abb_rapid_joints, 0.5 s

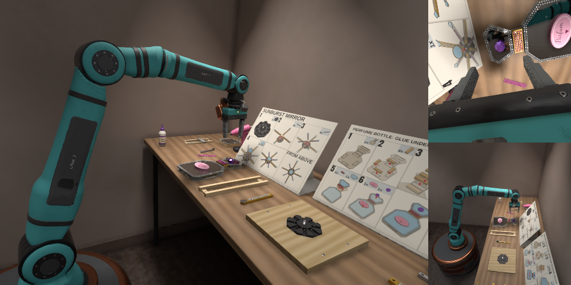R joints 0 14 86 0 80 -88, 799 4 153, 0 0 -100, -100 3 0, 80. Base. Camera 68 -783 408, 60 76 -27, 79 -61 6
MoveAbsJ [-0.3,13.7,85.7,0.0,80.0,-87.8], vmax, fine, tool0;
g_MoveTo 79.8;
Set_base [0.0,0.0,0.0];

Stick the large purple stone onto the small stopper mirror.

MoveAbsJ [-0.3,13.6,83.5,0.0,82.5,-87.8], vmax, fine, tool0;
Set_base [0.0,0.1,0.0];
